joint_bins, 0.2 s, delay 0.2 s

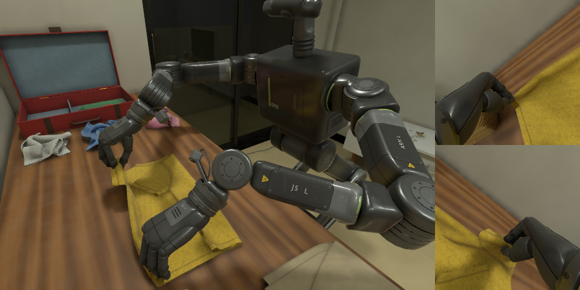R joints 98 29 -85 93 -137 73 -111, 655 -87 94, 20 0 -98, 98 0 20, 0, tips 15 35 125, 21 50 125, 4 50 125, -12 47 122, -28 49 109. L joints 79 47 -66 98 40 -64 50, 653 220 60, 24 -1 -97, -97 5 -24, 0, tips 13 -49 122, 22 -46 124, 5 -52 127, -13 -47 121, -27 -49 109. Torso joints 169. Base. Camera 713 511 471, -47 -72 -51, -84 55 0

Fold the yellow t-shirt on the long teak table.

126 134 125 151 113 138 143 0 128 128 128 128 128 128 128 128 128 128 128 128 128 128 128 118 137 130 145 110 132 142 0 128 128 128 128 128 128 128 128 128 128 128 128 128 128 128 128 128 128 128
